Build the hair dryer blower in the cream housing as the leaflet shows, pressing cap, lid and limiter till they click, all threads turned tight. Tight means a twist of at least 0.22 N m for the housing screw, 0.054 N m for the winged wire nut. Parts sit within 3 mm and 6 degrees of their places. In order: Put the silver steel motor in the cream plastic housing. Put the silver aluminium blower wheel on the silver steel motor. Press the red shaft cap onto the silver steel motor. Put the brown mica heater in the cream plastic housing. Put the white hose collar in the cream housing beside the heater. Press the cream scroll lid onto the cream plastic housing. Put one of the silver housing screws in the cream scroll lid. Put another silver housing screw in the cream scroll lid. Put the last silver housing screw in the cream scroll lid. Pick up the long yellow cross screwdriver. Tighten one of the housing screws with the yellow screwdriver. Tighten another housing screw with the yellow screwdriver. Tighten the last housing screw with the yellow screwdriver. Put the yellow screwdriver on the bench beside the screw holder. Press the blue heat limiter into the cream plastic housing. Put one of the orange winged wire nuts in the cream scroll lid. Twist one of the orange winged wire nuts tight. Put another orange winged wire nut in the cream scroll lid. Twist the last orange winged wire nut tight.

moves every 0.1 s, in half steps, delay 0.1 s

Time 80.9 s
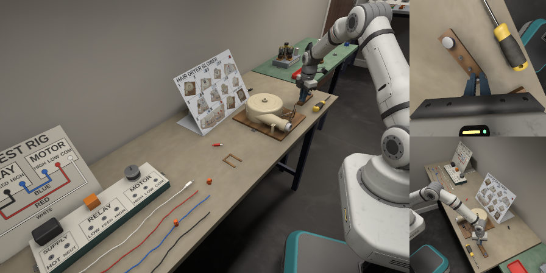C540 R619669516499600500525500403008e623554442

R473424491500492500500
R446426484500484500500
R423440478498476499500
R408460473498472499500
R404474472499470502500
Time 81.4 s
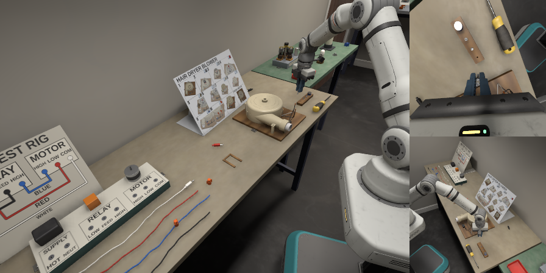C540 R609652513500600500536500407008e619545434

R402492471499472502500
R408506473500474500500
R432524481500482500500
R465532490
R491524497
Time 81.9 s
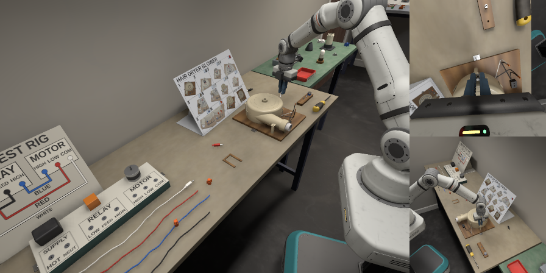C540 R585651506500600500557500418008e607543430

hold
hold
hold
R500500500
R496502501
R494506500
